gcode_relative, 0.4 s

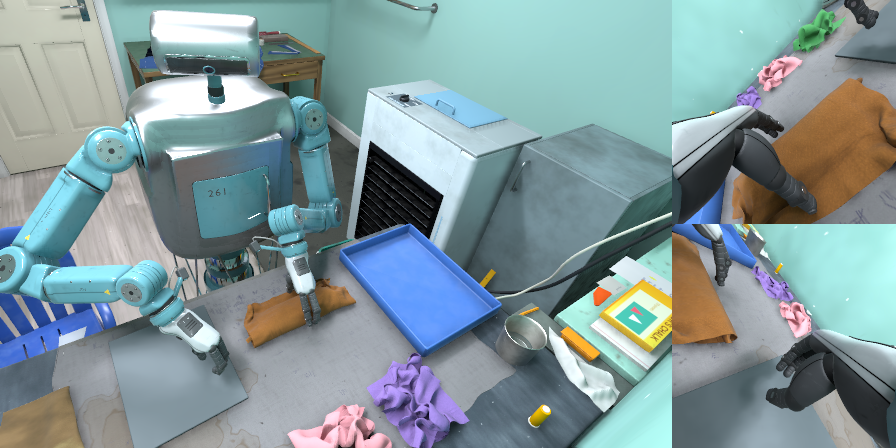R 468 -187 54, 7 5 -100, 87 49 9, 30, tips 15 24 124, 21 69 125, 4 69 126. L 411 58 28, 4 0 -100, -100 0 -4, 96, tips 15 12 123, 21 -106 124, 4 -106 126. Base. Camera 945 -253 814, -62 46 -64, 53 84 9

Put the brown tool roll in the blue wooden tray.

T1 G91 G1 X0.0 Y0.0 Z0.0 A0.0 B0.0 C0.0 S30.1
T2 G91 G1 X1.5 Y0.0 Z-2.6
T2 M100 (thumb) -0.1 -3.0 1.0
T2 M100 (index) 0.1 5.4 2.4
T2 M100 (middle) 0.0 1.1 0.0
